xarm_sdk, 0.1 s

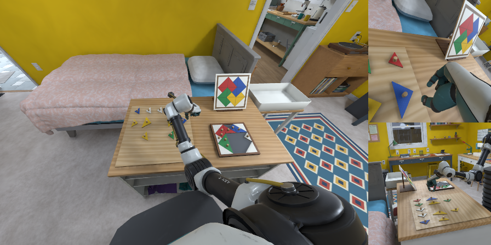R 577 -288 72, 9 4 -100, 43 -90 0, 12, tips 15 28 125, 15 66 126, 7 44 74, -10 40 66, -22 39 60. Base. Camera 101 -34 635, 59 -27 -76, -39 -92 3
arm.set_servo_cartesian([576.6, -288.5, 71.9, -179.8, -5.6, 25.7])
arm.set_gripper_position(104)
arm.move_thumb(14.9, 28.2, 124.6)
arm.move_index(15.2, 66.0, 125.8)
arm.move_middle(6.7, 43.9, 74.2)
arm.move_ring(-10.3, 40.1, 65.7)
arm.move_little(-21.7, 38.7, 59.9)
base.move(0.0, 0.0, 0.0)

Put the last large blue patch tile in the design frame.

arm.set_servo_cartesian([599.3, -260.4, 66.7, -179.9, -6.0, 29.1])
arm.set_gripper_position(101)
arm.move_thumb(15.0, 28.2, 124.5)
arm.move_index(15.1, 66.3, 125.8)
arm.move_middle(6.6, 43.8, 74.3)
arm.move_ring(-10.4, 40.2, 65.2)
arm.move_little(-21.1, 39.2, 59.5)
base.move(-0.1, 0.1, 0.0)
